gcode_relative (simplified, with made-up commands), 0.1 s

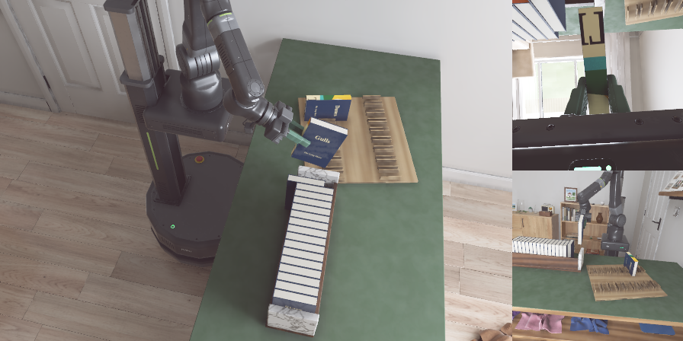R 468 -271 285, 85 3 -53, -4 100 -2, 24. Base. Camera 531 -1148 1281, -14 59 -80, 97 23 0

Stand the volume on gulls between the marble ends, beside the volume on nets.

G91 G1 X-17.1 Y-6.2 Z-4.4 A0.5 B-3.7 C-0.5 S0.0
